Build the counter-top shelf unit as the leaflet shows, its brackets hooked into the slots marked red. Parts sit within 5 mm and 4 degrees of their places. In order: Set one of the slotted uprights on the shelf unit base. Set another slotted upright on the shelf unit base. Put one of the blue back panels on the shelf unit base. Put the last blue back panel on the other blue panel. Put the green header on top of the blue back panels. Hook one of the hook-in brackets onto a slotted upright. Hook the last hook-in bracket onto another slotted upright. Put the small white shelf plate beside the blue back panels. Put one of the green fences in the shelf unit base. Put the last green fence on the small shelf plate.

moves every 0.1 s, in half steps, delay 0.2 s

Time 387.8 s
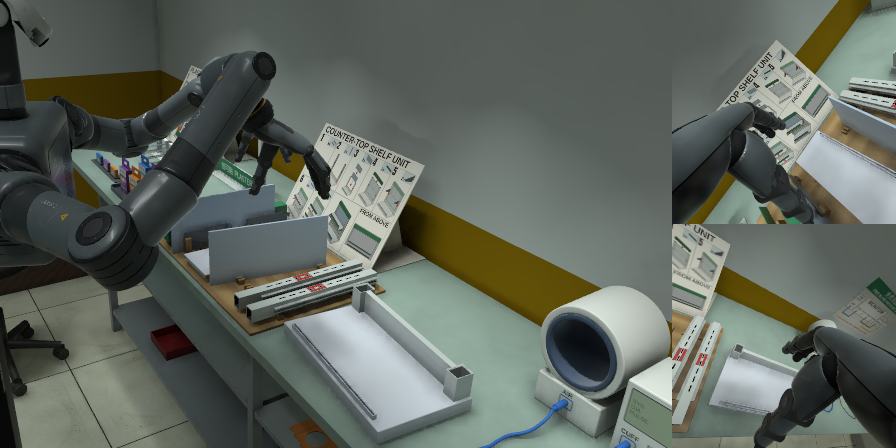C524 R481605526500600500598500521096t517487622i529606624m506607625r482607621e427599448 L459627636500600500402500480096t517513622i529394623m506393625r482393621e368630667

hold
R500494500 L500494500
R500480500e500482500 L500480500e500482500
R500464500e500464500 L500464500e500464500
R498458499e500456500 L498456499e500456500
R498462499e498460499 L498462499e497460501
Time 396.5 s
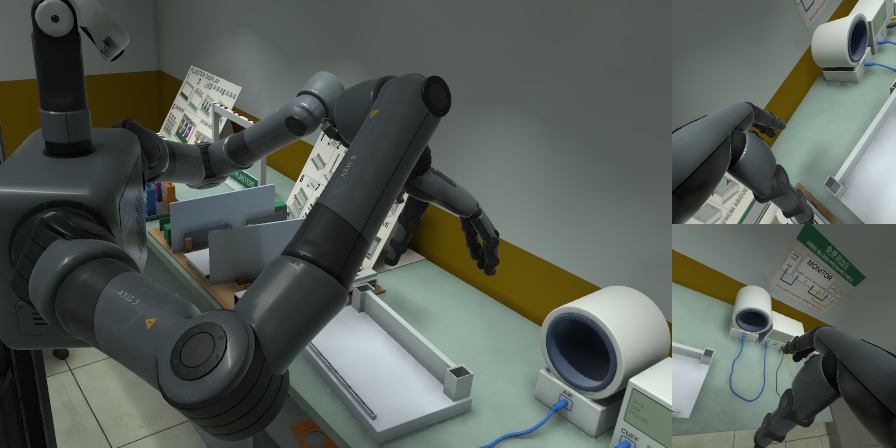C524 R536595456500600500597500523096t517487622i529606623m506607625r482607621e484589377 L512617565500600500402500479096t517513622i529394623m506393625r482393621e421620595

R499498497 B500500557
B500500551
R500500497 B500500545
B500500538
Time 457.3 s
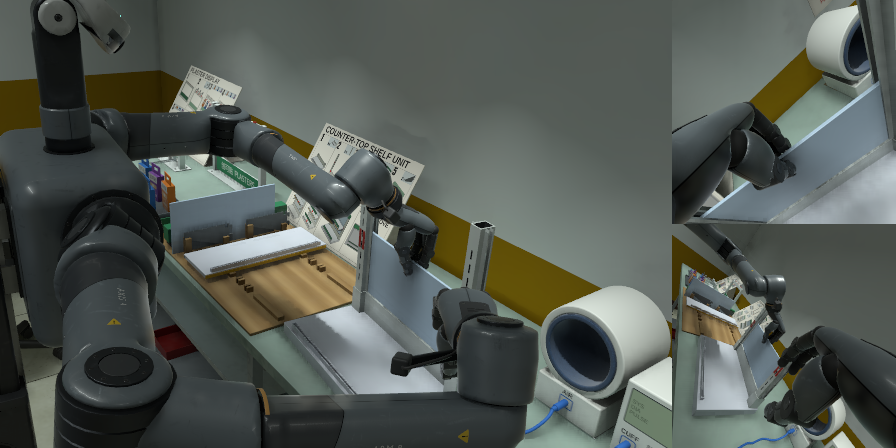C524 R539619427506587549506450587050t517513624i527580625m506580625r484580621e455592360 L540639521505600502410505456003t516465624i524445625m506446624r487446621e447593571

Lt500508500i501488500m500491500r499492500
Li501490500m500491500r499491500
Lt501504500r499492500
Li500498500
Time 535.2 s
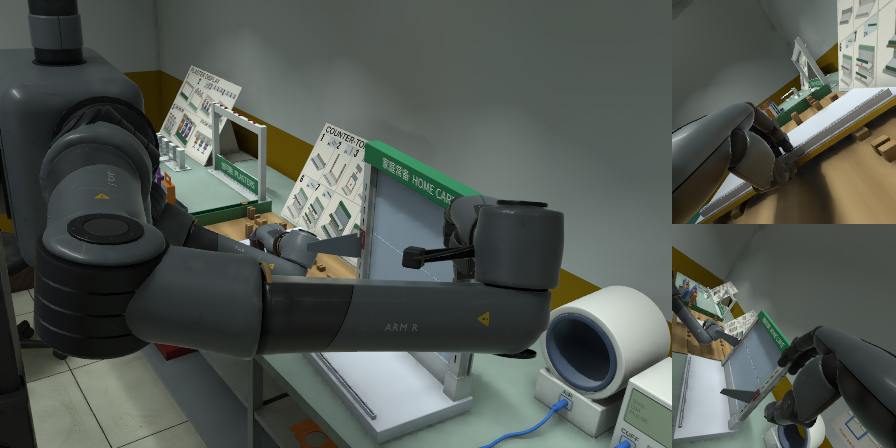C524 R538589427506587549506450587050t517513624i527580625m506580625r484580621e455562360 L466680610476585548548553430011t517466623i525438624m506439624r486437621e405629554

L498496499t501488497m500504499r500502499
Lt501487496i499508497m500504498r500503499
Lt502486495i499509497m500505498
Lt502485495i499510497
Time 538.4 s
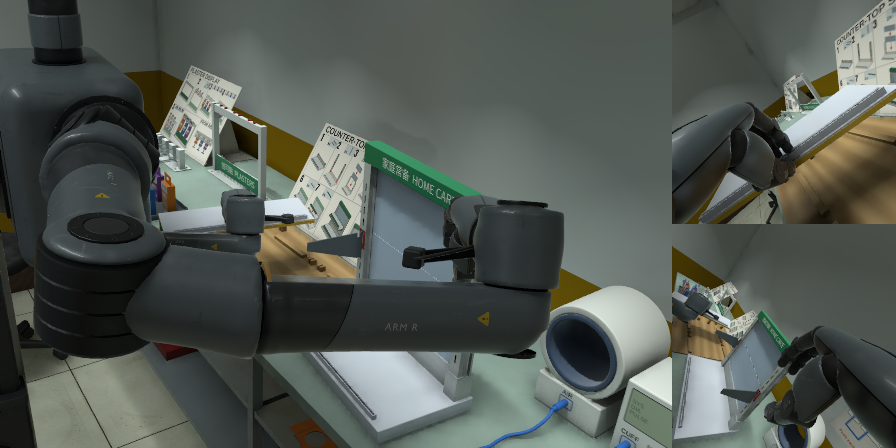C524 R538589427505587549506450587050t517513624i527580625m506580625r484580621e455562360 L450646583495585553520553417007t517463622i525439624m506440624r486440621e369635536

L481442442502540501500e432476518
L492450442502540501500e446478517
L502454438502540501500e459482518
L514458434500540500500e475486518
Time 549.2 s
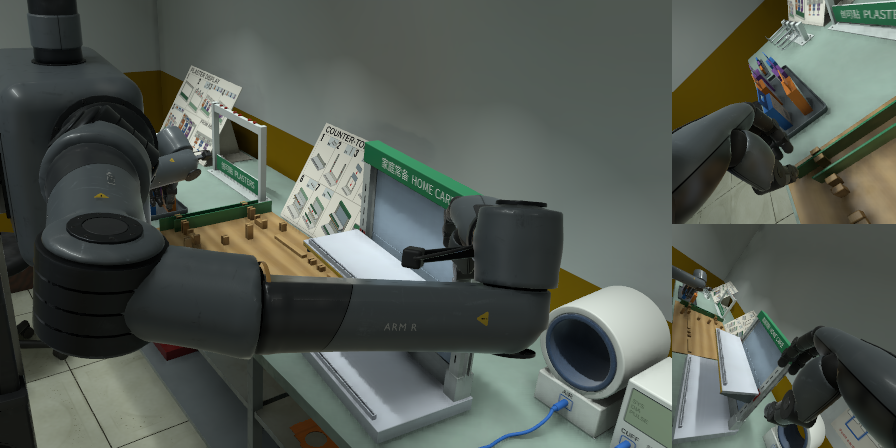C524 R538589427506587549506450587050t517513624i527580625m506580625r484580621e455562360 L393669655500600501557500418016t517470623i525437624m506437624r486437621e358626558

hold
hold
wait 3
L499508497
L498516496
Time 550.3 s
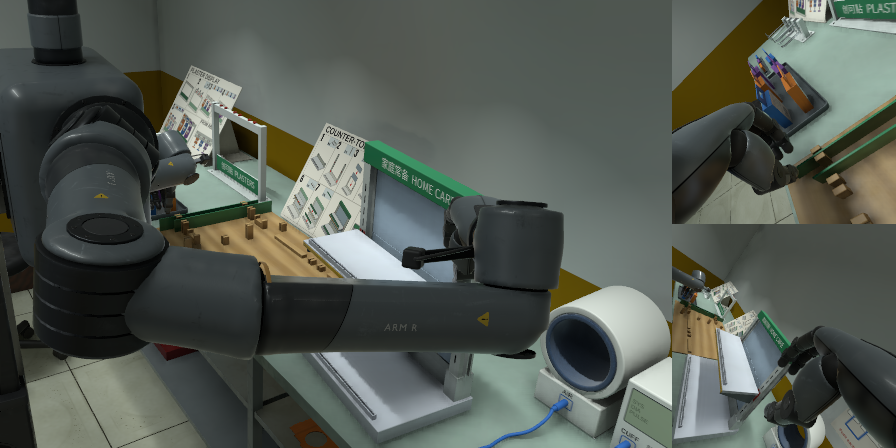C524 R538589427506587549506450587050t517513624i527580625m506580625r484580621e455562360 L393674654501600501557500418016t517470623i525437624m506437624r486437621e358627556

L500534500t500495500i500504500m500505500r500505500
L500524500
L500512500t500496500i500504500m500505500r500505500
Lt500496500i500504500m500505500r500505500
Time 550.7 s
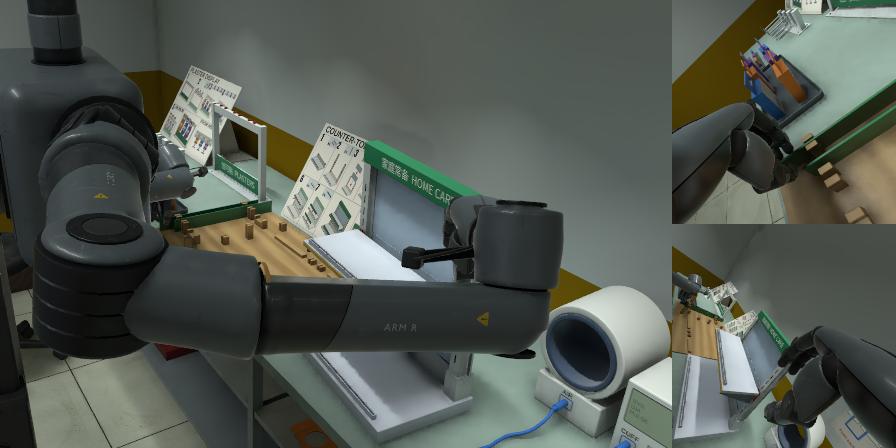C524 R538589427506587549506450587050t517513624i527580625m506580625r484580621e455562360 L393681654501600501557500418009t517466623i525440624m506441625r486441621e359628555

Lt500496500i500504500m500505500r500505500
Lt500496500i500504500m500503500r500505500
Lt500496500i500505500m500499500
Lt500495498i500503499m500503499r500504500
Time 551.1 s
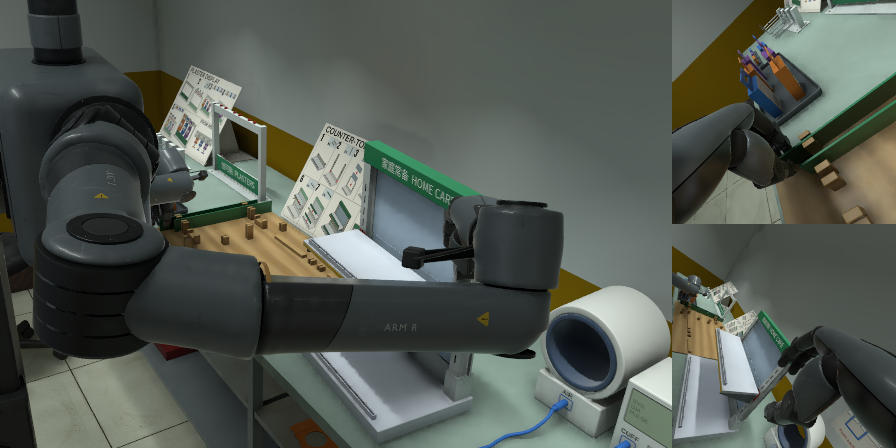C524 R538589427506587549506450587050t517513624i527580625m506580625r484580621e455562360 L393682654501600501557501418001t517462624i524444625m506445625r487446621e359628555

Lt502482492i499510495m500507496
Lt504470485i499517492m500511495
Lt505468483i498519491m500511494
hold
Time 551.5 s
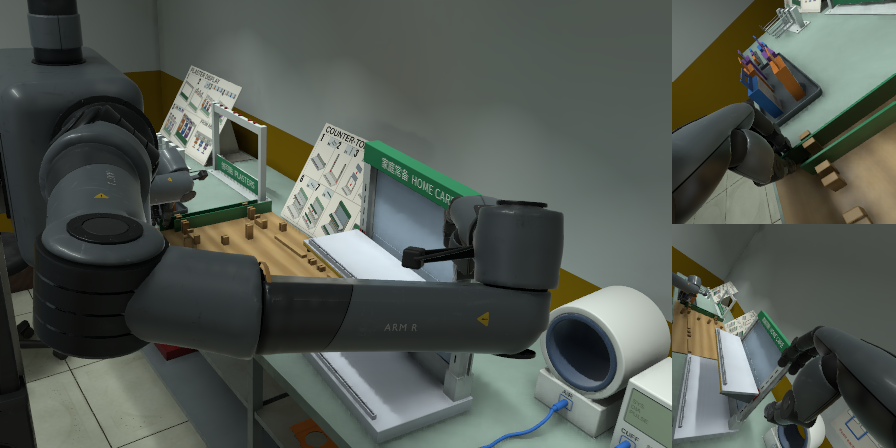C524 R538589427506587549506450587050t517513624i527580625m506580625r484580621e455562360 L393682654501600501557501418000t517459623i524445624m506445624r487450621e359628555

L500498500m500512494
L500492500i498519490
L500484500
L500474500e490496506
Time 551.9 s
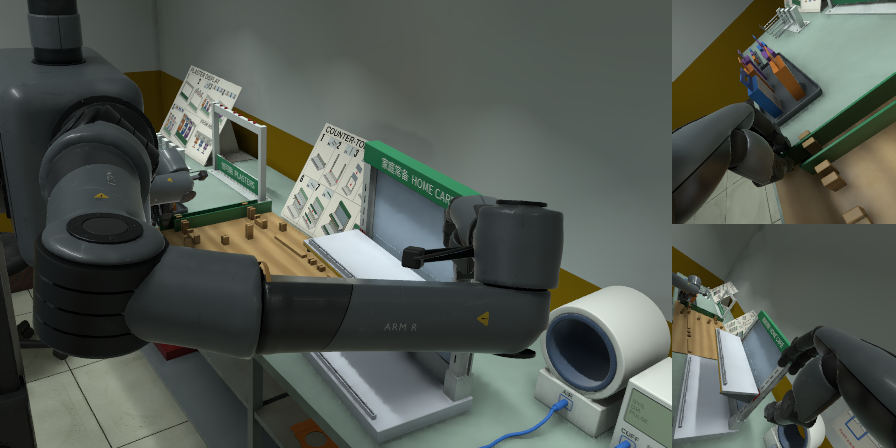C524 R538589427506587549506450587050t517513624i527580625m506580625r484580621e455562360 L393681654501600501557501418000t516458622i524445624m506445625r487450621e359628555

L501464498
L501454498
L500448500
L500450500
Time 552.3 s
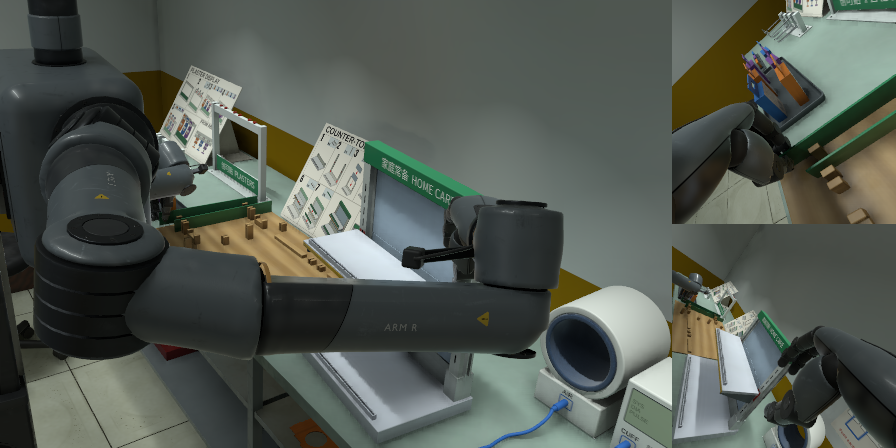C524 R538589427506587549506450587050t517513624i527580625m506580625r484580621e455562360 L393674654501600501557501418000t516458622i524445624m506445625r487450621e357627556

L500458500
L500470500
L500482500
L500492500
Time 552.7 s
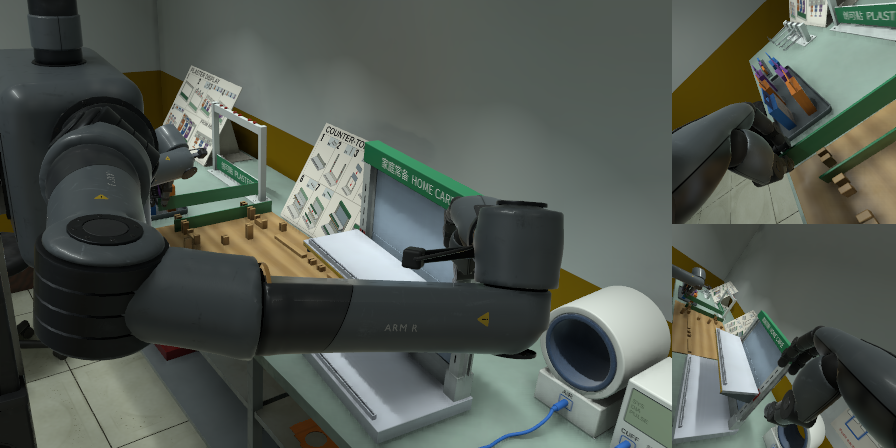C524 R538589427506587549506450587050t517513624i527580625m506580625r484580621e455562360 L393665654501600502557501418000t516458622i524445624m506445625r487450621e357626557

hold
hold
L507496488500506500500
L516490472500514500500
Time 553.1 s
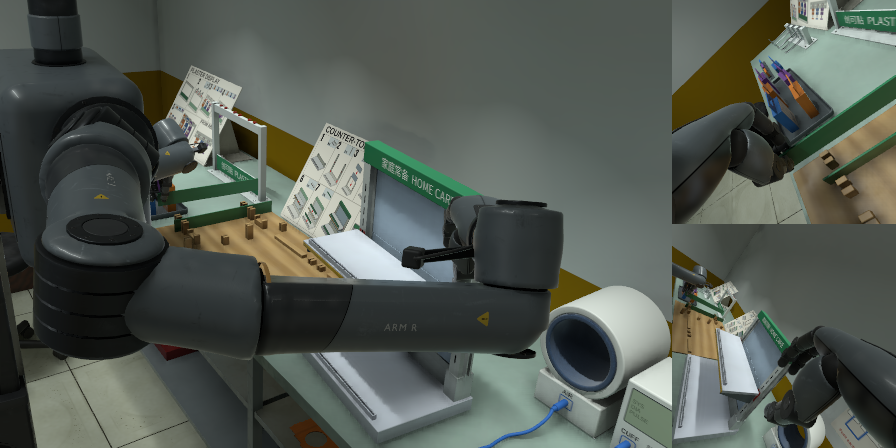C524 R538589427506587549506450587050t517513624i527580625m506580625r484580621e455562360 L393664654501600501557501417000t516458622i524445624m506445625r487450621e357626557

L526484452500522500500e470498468
L534478434503532499500e459496459
L542474418503542499500e452494448
L544474405502548501500e447490443
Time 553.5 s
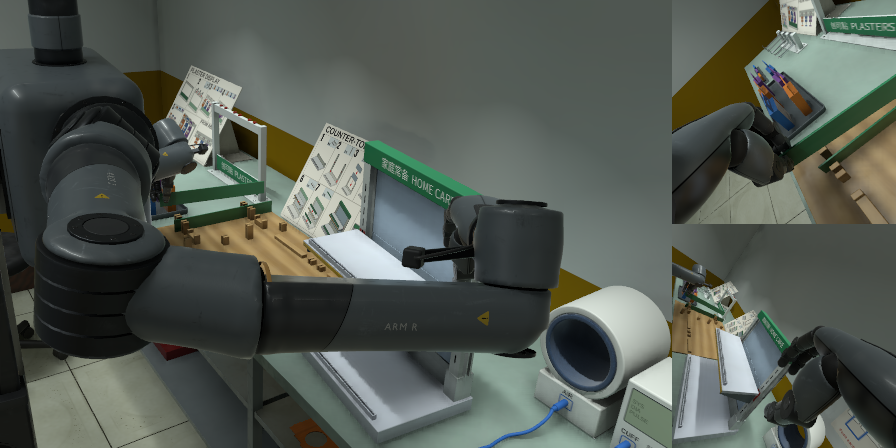C524 R538589427505587549506450587050t517513624i527580625m506580625r484580621e455562360 L398660645501600502542502409000t516458622i524445624m506445625r487450621e351626551

L543476404501550498500e444482446
L539480407501552498500e443476450
L536484407501552498500e444470453
L535486409501552498500t506471485e447464457
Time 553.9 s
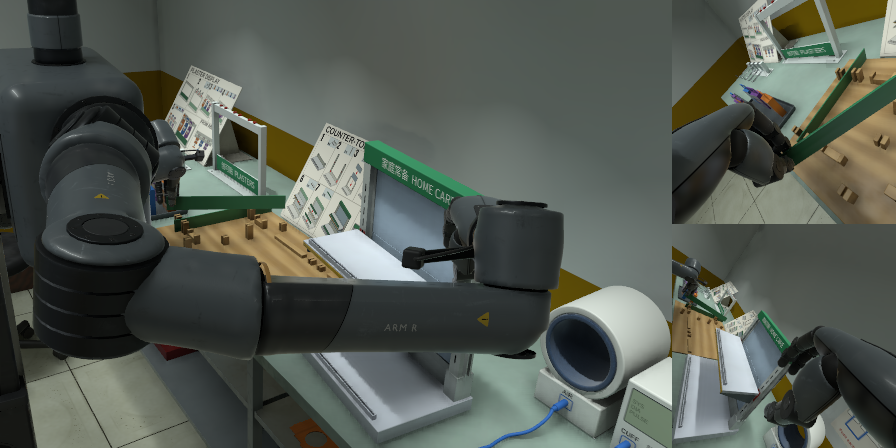C524 R538589427505587549506450587050t517513624i527580625m506580625r484580621e455562360 L407655624502600504506504400000t516458622i524445624m506445625r487450621e339623539

L534492406501552498500e449460461
L538498404501550498500e452458467
L545502401501550498500
L550508400499550497500
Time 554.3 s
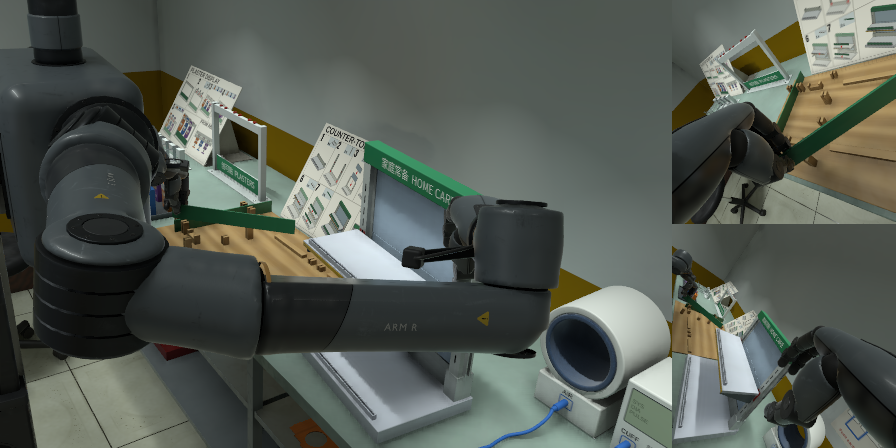C524 R538589427505587549506450587050t517513624i527580625m506580625r484580621e455562360 L415653603504600505468506406000t517458622i524445624m506445625r487450621e327614531

L558514402499548497500
L566518404499544497500
L573522408499536497500e511512516
L577522413499530497500
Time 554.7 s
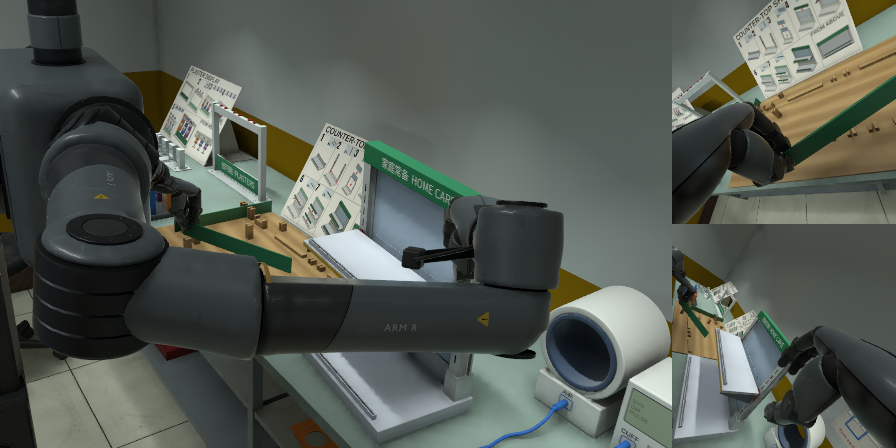C524 R538589427506587549506450587050t517513624i527580625m506580625r484580621e455562360 L427655581506600504437507423000t517458622i524445624m506445625r487450621e324610529

L582522416499526497500
L586522418498522499500
L588522422498518499500
L590520426498516499500
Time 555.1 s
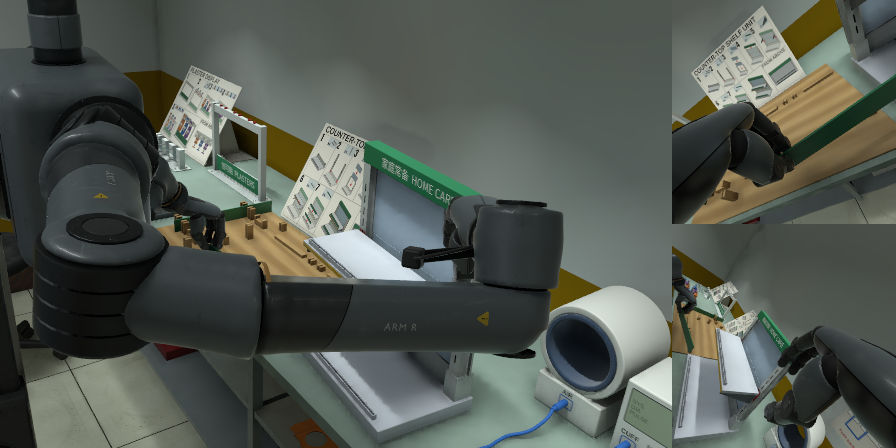C524 R538589427506587549506450587050t517513624i527580625m506580625r484580621e455562360 L444660562508600503423508437000t517458622i524445624m506445625r487450621e333619532

L592518427499514497500
L591518428501514498500e582544502
L593518429498512499500e588538501
L592516431498510499500e589532495
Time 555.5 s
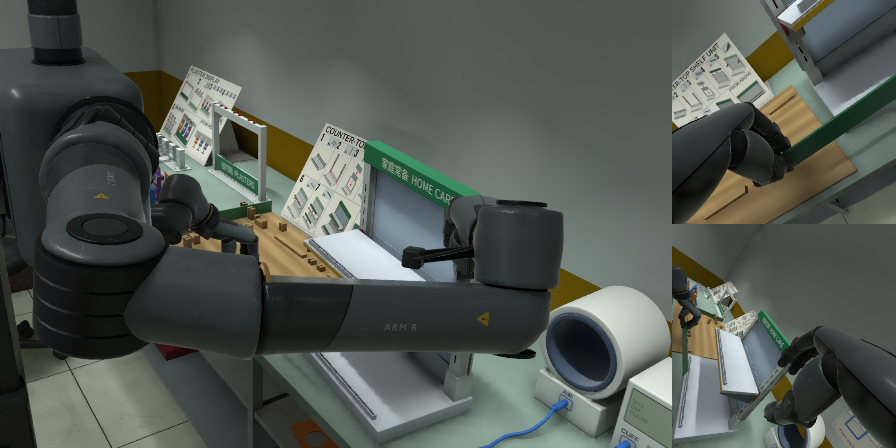C524 R538589427506587549506450587050t517513624i527580625m506580625r484580621e455562360 L462664548508600502417508444000t517458622i524445624m506445625r487450621e350630532

L582512439499510497500e581524501
L567512449498508499500e568514522
L549508464498506499500e551508523
L531504479
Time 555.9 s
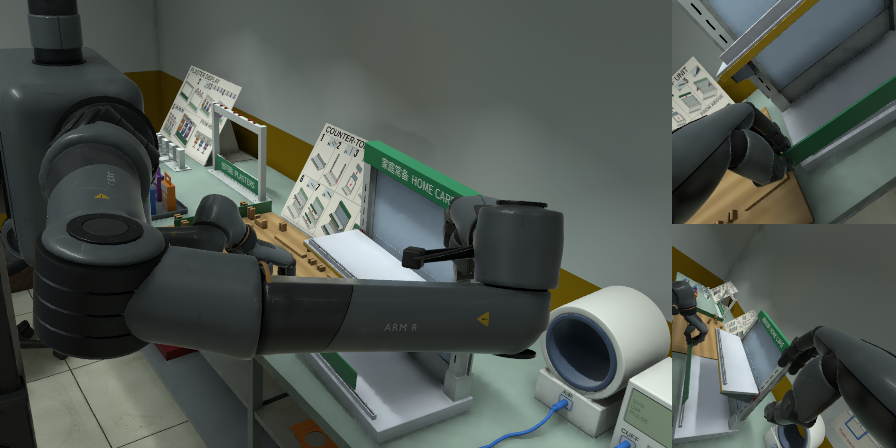C524 R539589427506587549506450587050t517513624i527580625m506580625r484580621e455562360 L481667533509600502413509451000t517458622i524445624m506445625r487450621e368636533

L513502489498502499500
hold
hold
hold
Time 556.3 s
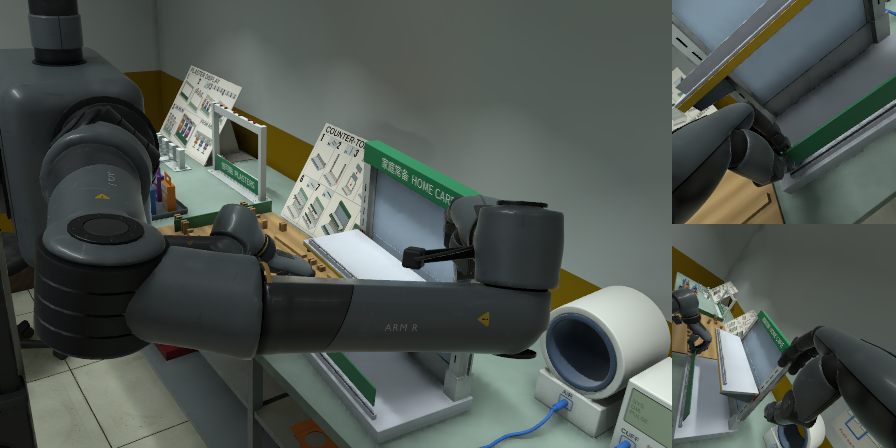C524 R538589427506587549506450587050t517513624i527580625m506580625r484580621e455562360 L487668529509600501412508453000t517458622i524445624m506445625r487450621e373636534

hold
hold
hold
L499500502
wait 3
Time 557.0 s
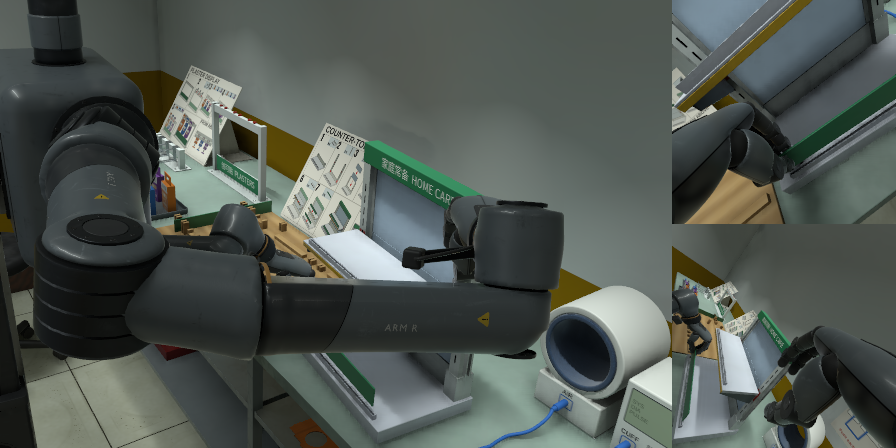C524 R538589427506587549506450587050t517513624i527580625m506580625r484580621e455562360 L487668529509600501412508453000t517458622i524445624m506445625r487450621e373636534

L501502505
L502504508503500499500
L502508508
L500510507
L500510504
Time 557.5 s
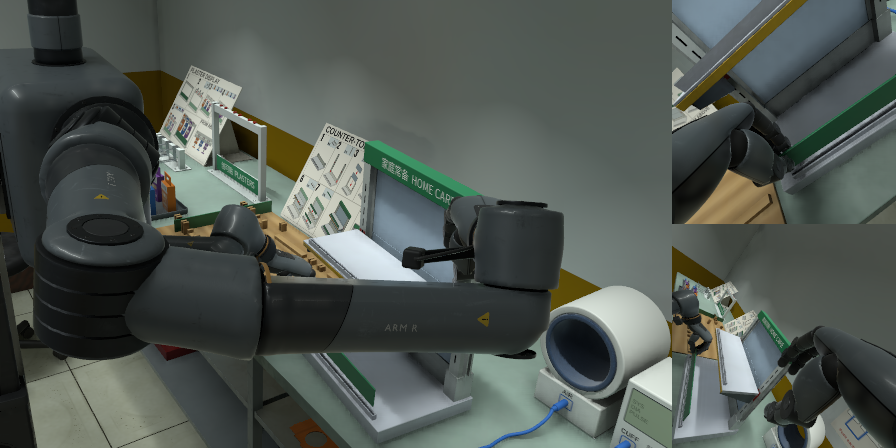C524 R538589427506587549506450587050t517513624i527580625m506580625r484580621e455562360 L487669531509600502412509453000t517458622i524445624m506445625r487450621e373636535

L499510502t507471485i498520490m500513493
hold
hold
hold
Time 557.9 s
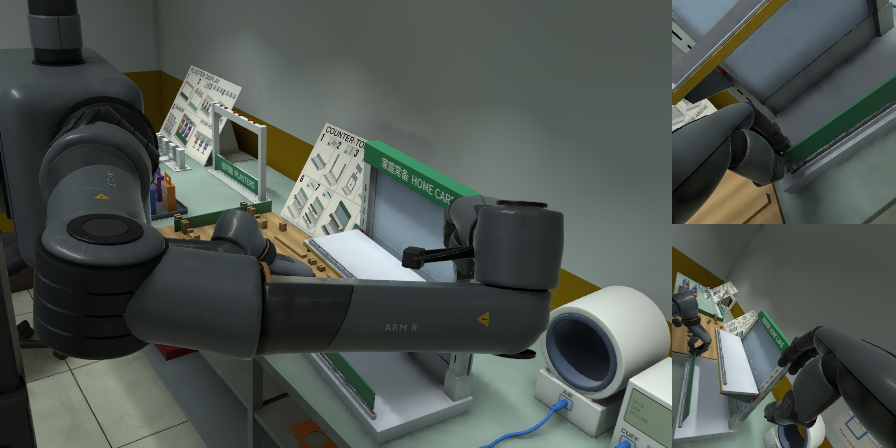C524 R538589427506587549506450587050t517513624i527580625m506580625r484580621e455562360 L487671531509600502412509453000t517459622i524445624m506446624r487450621e373636535

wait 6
L501500498500502500500
hold
hold
hold
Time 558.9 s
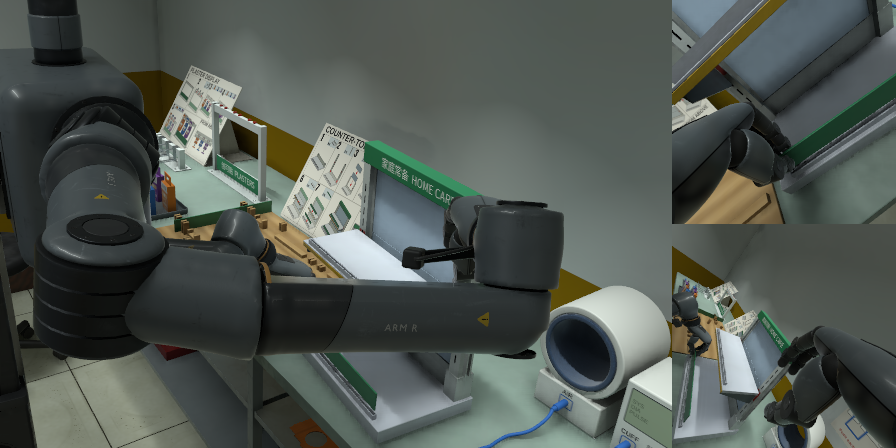C524 R538589427506587549506450587050t517513624i527580625m506580625r484580621e455562360 L487671531509600503412509454000t517459622i524445624m506446624r487450621e373636535

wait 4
L499498502501502498500
hold
L500500500499500497500
L500500500499500497500
hold
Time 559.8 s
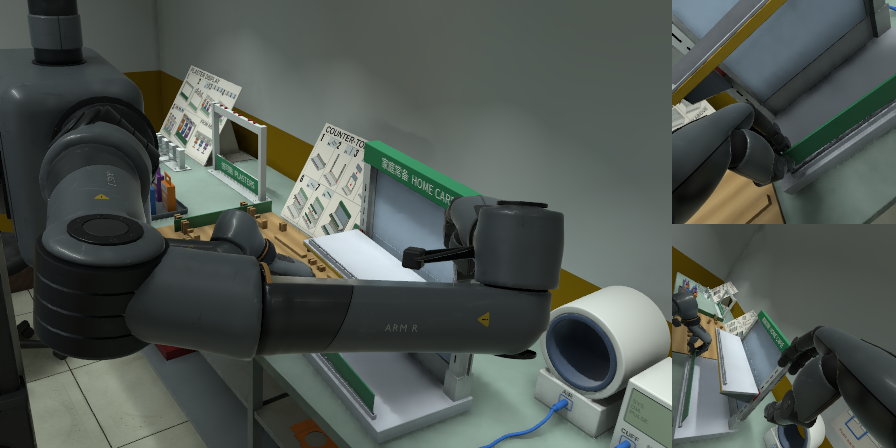C524 R538589427506587549506450587050t517513624i527580625m506580625r484580621e455562360 L487671531510599503411510455000t517459622i524445624m506446624r487450621e372636535

L499500502501500498500
hold
hold
hold
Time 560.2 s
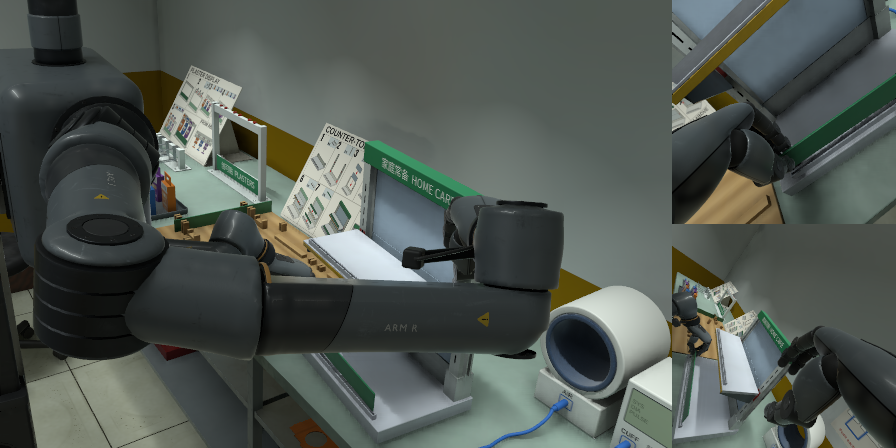C524 R538589427506587549506450587050t517513624i527580625m506580625r484580621e455562360 L487671531511599503412512455000t517459622i524445624m506446624r487450621e371636535

hold
hold
Lt505471485
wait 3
L501502498496500502500
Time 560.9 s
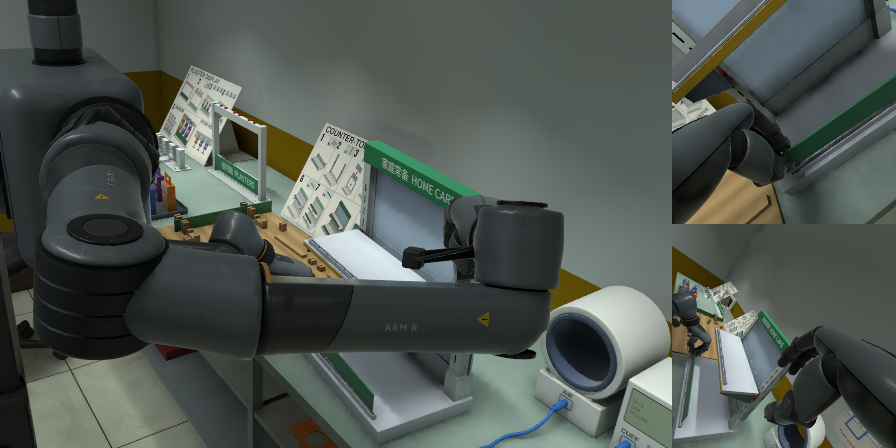C524 R538589427506587549506450587050t517513624i527580625m506580625r484580621e455562360 L487671531511599503412512455000t517459622i524445624m506445624r487450621e371636535

L499504497
L500508500499500502500
L501508498
L503504495
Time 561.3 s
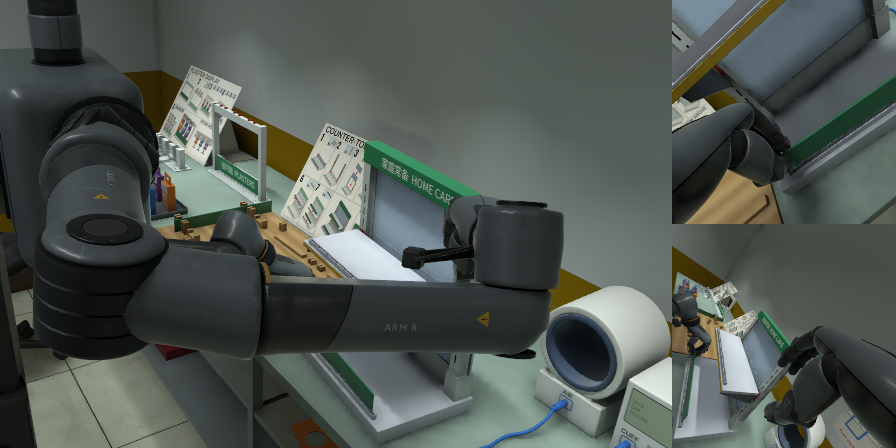C524 R538589427506587549506450587050t517513624i527580625m506580625r484580621e455562360 L487672531510599502411510455000t517459622i524445624m506445624r487450621e372636535

L503506495
L501508498498500499500
L500510500
L496512502498500499500
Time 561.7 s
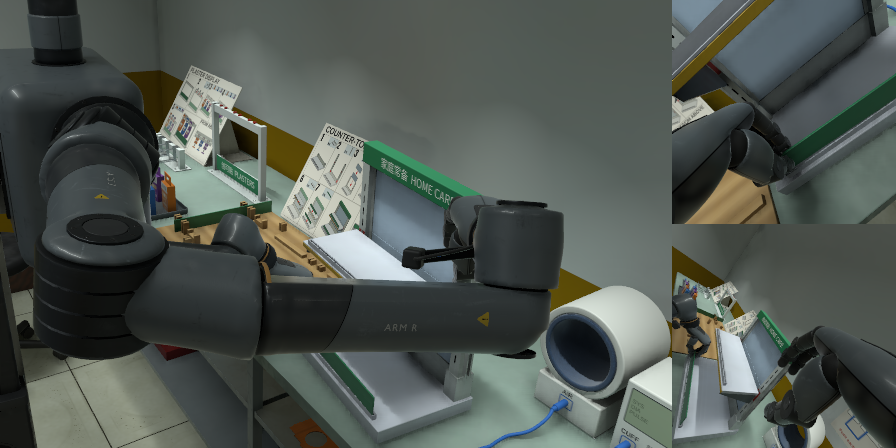C524 R538589427506587549506450587050t517513624i527580625m506580625r484580621e455562360 L488674530510600502411510455000t517459622i524445624m506445624r487450621e372636535

L498512503498500499500
L498510503498500499500
L499506502
hold
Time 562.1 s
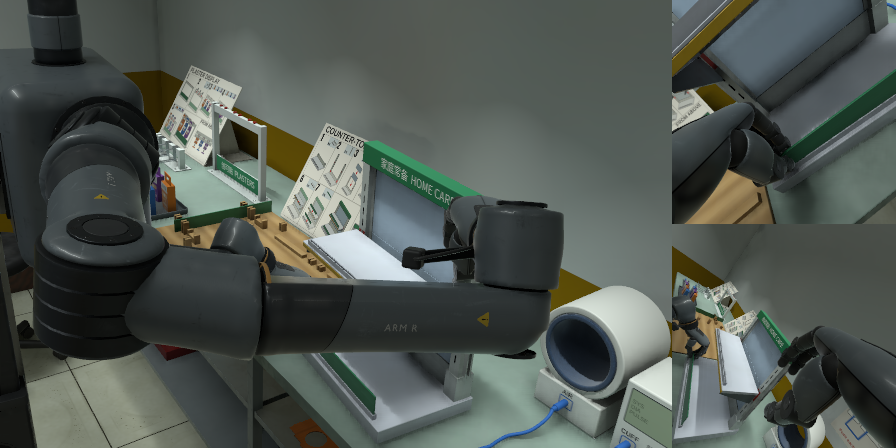C524 R538589427506587549506450587050t517513624i527580625m506580625r484580621e455562360 L487676531511599500411510455000t517459622i524445624m506446624r487450621e371636535

hold
hold
L499502502
L499496502
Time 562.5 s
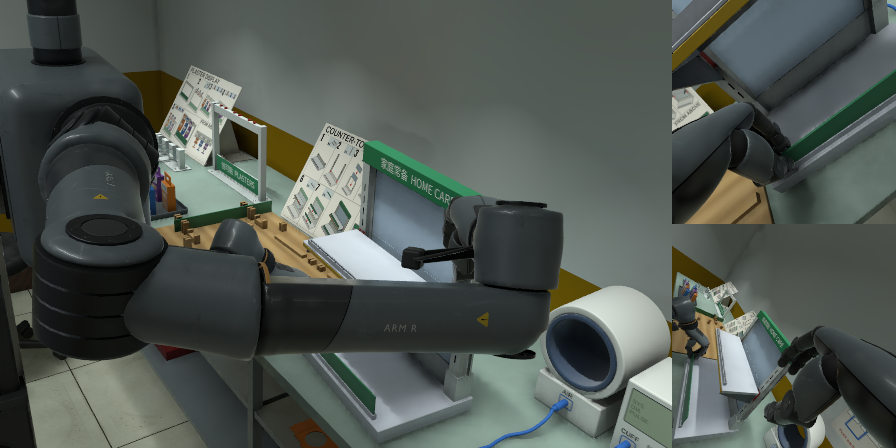C524 R538589427506587549506450587050t517513624i527580625m506580625r484580621e455562360 L487676531511599500412510454000t517459622i524445624m506446624r487450621e371636535

L499492502
L500488500
L500488500t506472486i498521490
L500488500
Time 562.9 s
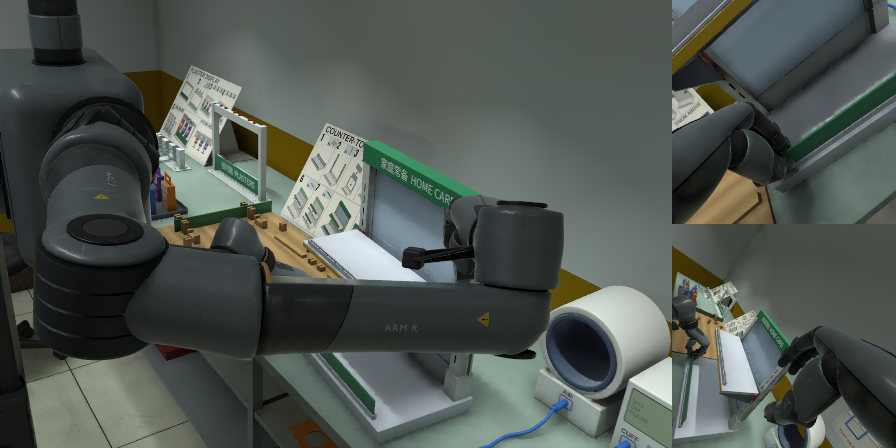C524 R539589427505587549506450587050t517513624i527580625m506580625r484580621e455562360 L487675531510599500411510454000t517459622i524445624m506446624r487450621e371636535

L500488500
L500488500
L500488500
hold
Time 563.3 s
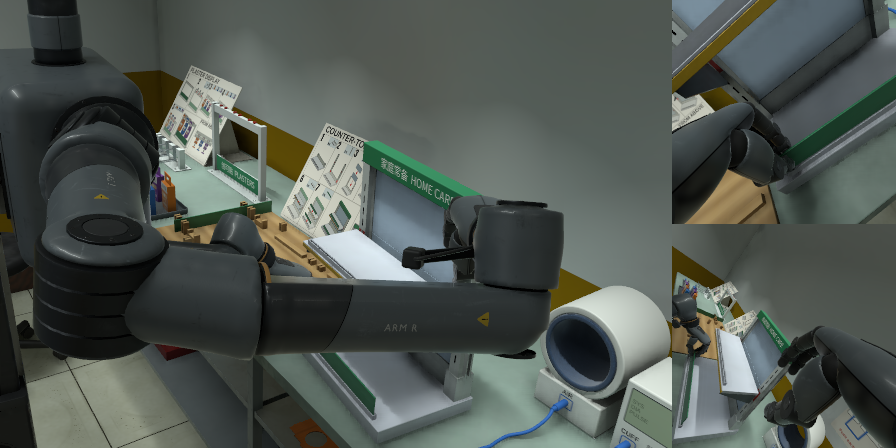C524 R538589427506587549506450587050t517513624i527580625m506580625r484580621e455562360 L487672531511599500411510454000t517459622i524446624m506446624r487450621e372636535

hold
hold
L500498500
L500498500501500498500
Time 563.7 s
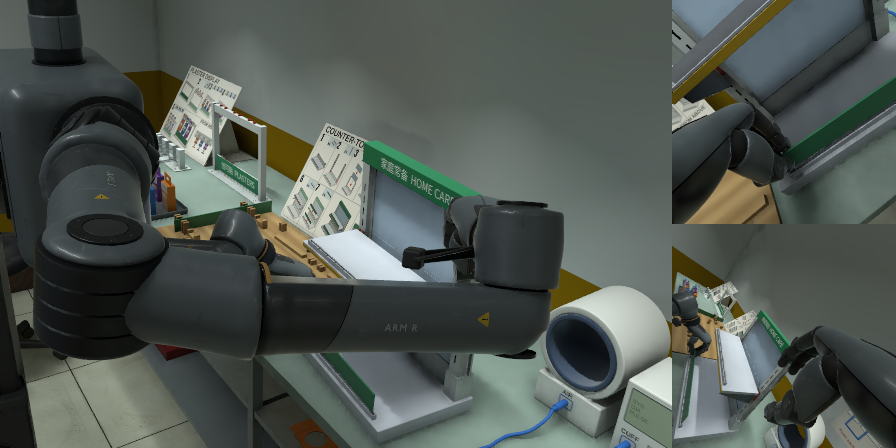C524 R538589427506587549506450587050t517513624i527580625m506580625r484580621e455562360 L487671531511599500411510455000t517459622i524446624m506446624r487450621e372636535

hold
L497500501501500498500
L499498502
L500498500501498498500
